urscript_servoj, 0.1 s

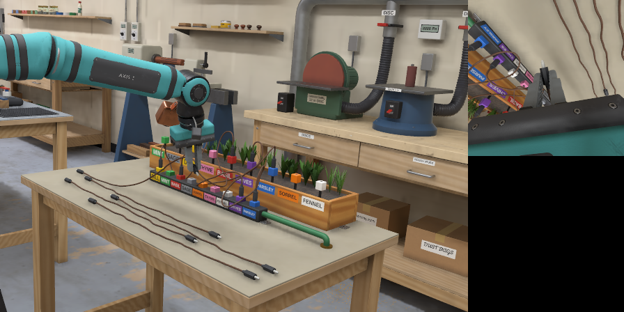R joints 18 4 97 9 67 -82, 716 -176 153, 24 8 -97, -86 49 -17, 13. Camera -398 -1068 505, 81 55 -22, 57 -82 6
servoj([0.3106, 0.0615, 1.6989, 0.1590, 1.1736, -1.4289])
rq_move(226)

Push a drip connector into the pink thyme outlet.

servoj([0.3544, 0.0580, 1.6783, 0.3541, 1.1313, -1.4256])
rq_move(255)
